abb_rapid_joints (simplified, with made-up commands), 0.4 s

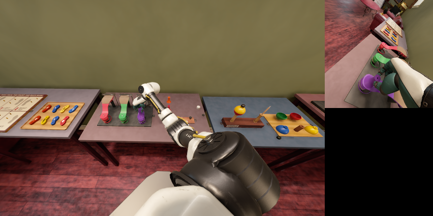R joints 31 23 77 48 -83 -46, 557 -320 149, 0 0 -100, 72 70 0, 3, tips 15 34 124, 16 61 125, 7 44 65, -10 41 57, -21 41 52. Torso joints 434. Base. Head -44 46. Camera 51 -61 758, 49 -48 -73, -69 -72 0
MoveAbsJ [31.0,22.6,77.4,47.6,-83.4,-46.2], v10, fine, tool0;
g_MoveTo 3.5;
Set_thumb [14.8,33.9,123.6];
Set_index [15.6,61.1,125.1];
Set_middle [6.8,43.7,65.2];
Set_ring [-9.5,41.0,57.2];
Set_little [-21.5,40.6,52.0];
Set_torso [434.3];
Set_base [0.0,0.0,0.0];
Set_head [-43.9,46.3];

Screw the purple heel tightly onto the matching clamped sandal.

MoveAbsJ [28.0,21.3,82.3,41.2,-80.6,-35.0], v80, fine, tool0;
g_MoveTo 0.0;
Set_thumb [20.9,73.4,101.0];
Set_index [24.4,20.4,100.2];
Set_middle [6.8,45.4,62.5];
Set_ring [-10.2,43.6,55.5];
Set_little [-21.4,41.3,51.0];
Set_head [-43.8,46.3];
